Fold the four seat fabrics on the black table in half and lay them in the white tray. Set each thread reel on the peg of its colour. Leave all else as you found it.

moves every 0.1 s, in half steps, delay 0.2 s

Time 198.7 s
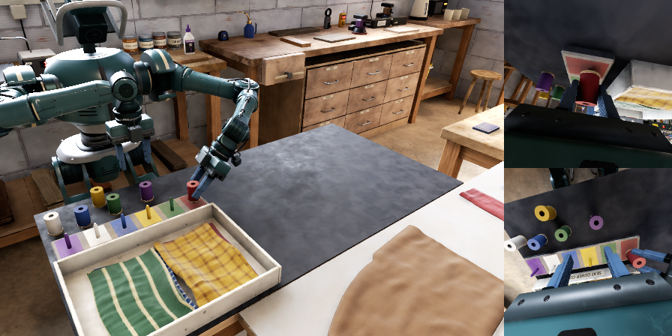C530 R421628473500600500581500559058e352585447 L457651474444576468550500413035e494608567

L502512499
L502512499
L502510499
L502508499
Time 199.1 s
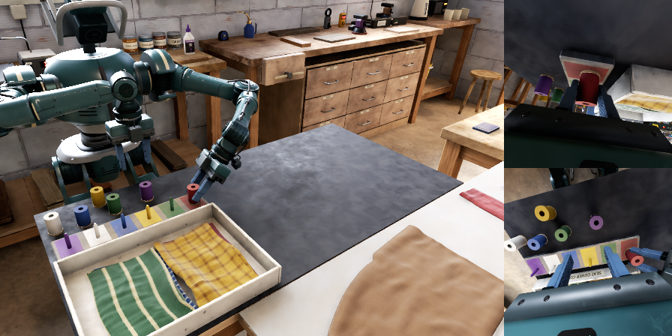C530 R421628473500600500581500559058e352585447 L457654474444576468550500413035e494609567

L502500499
hold
hold
hold
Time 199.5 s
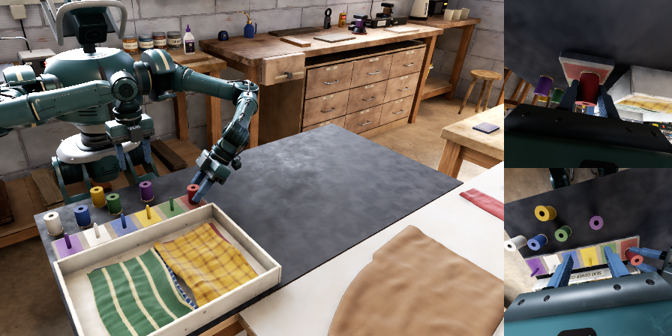C530 R421629473500600500581500559058e352585447 L457654474444576468550500413035e494609567

hold
hold
hold
hold
L502500499500500500523
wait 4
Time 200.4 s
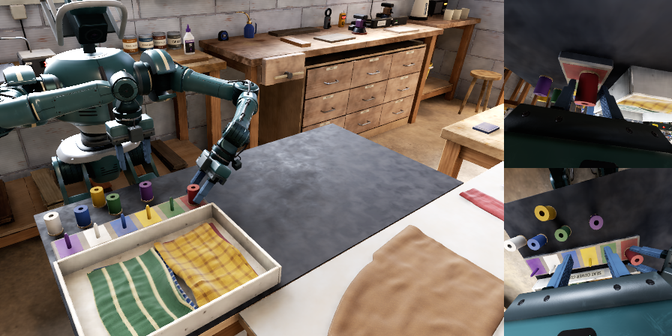C530 R421629473500600500581500559058e352585447 L457654474444576468550500413049e494609567

hold
L507490505
L520472512
L533456517
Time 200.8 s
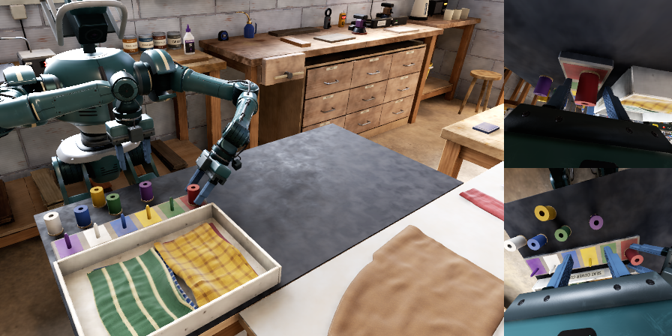C530 R421629473500600500581500559058e352585447 L457654474444576468550500413058e494609567

L540446524
L543446527
L544456528
L543464527
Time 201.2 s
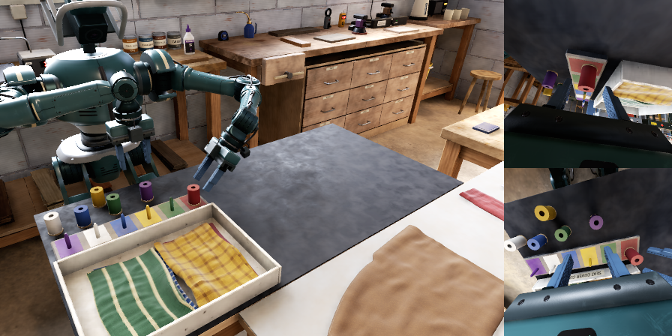C530 R421629473500600500581500559058e352585447 L465644479444576468550500413058e495606570

L545466525e504484523
L547468534e504482530
L551472549e505486537
L556476558e504488546
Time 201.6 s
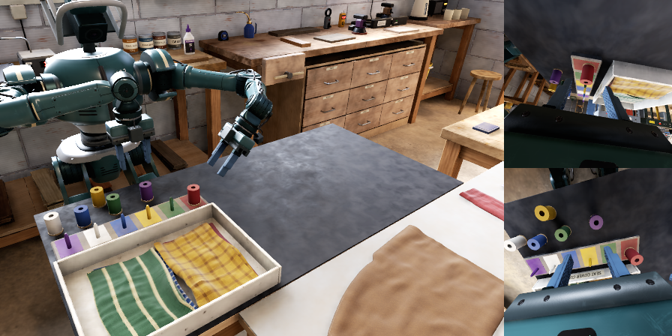C530 R421628473500600500581500559058e352584447 L474635485444576468550500413058e496603576

L557474559
L554476559500500500500
L556476558
L556476558
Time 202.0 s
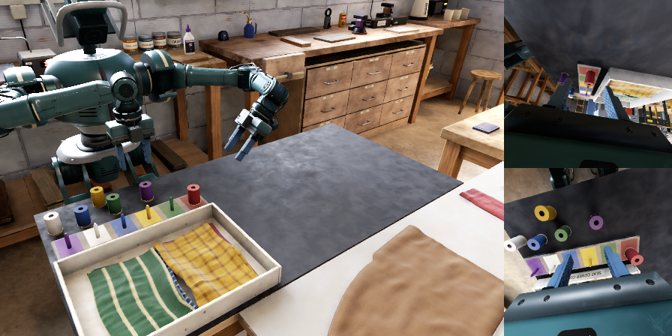C530 R421628473500600500581500559058e352585447 L486630497444576468550500413058e497600585

L554474559
L541482546
L519492520
hold
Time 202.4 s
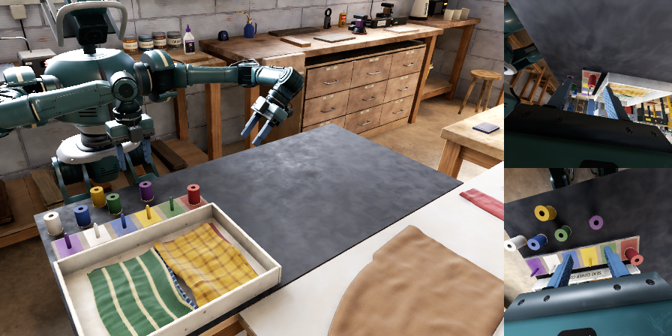C530 R421628473500600500581500559058e352585447 L498624510444576467550499413058e496599593

hold
hold
hold
R501520507500500500497 L500500500
R500536516500500500497
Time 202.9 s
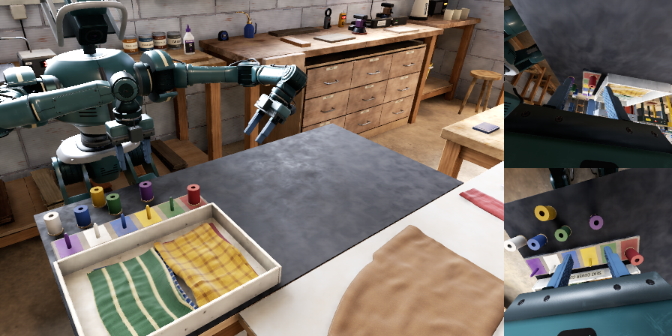C530 R421628473500600500581500559058e352585447 L499624511444576468550500413058e496599594

R500532526
R501518533
R502514537
R504520536
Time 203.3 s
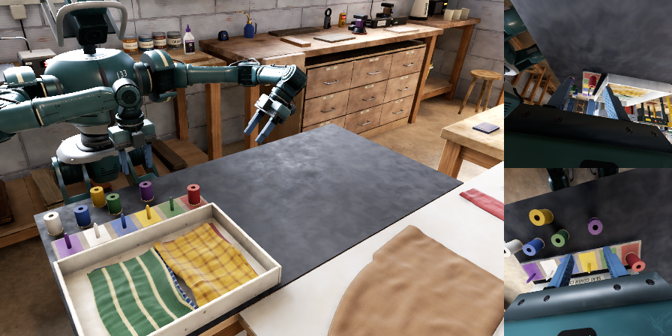C530 R421634476500600500581500559055e353587447 L499624511444576468550500413058e496599594

R503540529
R501560520
R501562510
R500554503
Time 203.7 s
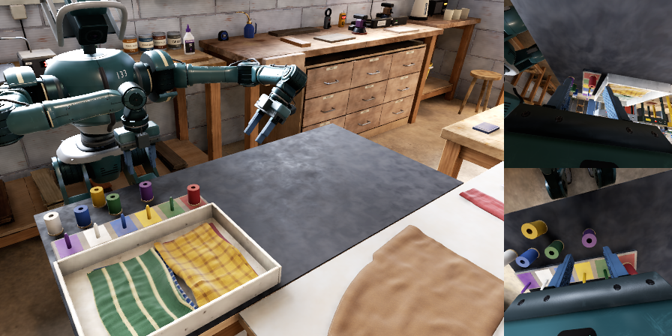C530 R421639484500600500581500559055e356590448 L499624511444576468550500413058e496599594

R500548500
R500544500
R500540500
R500534500
